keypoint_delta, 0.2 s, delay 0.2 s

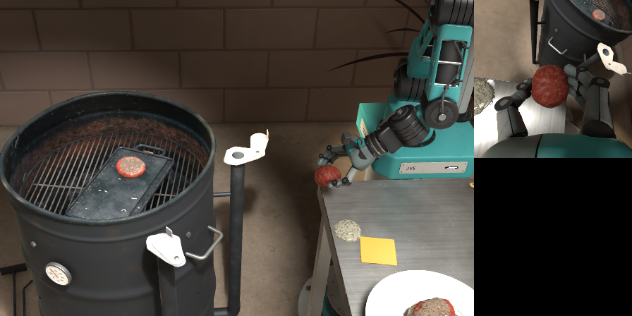R 244 964 1154, -74 67 4, -20 -27 94, 49, tips 0 -35 122, 19 23 122, 0 28 123, -19 28 124. Camera 1939, 1 62 78, 100 -2 0

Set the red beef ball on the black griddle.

R404505534498496505499504477t500502500i500501501m500497500r500498499
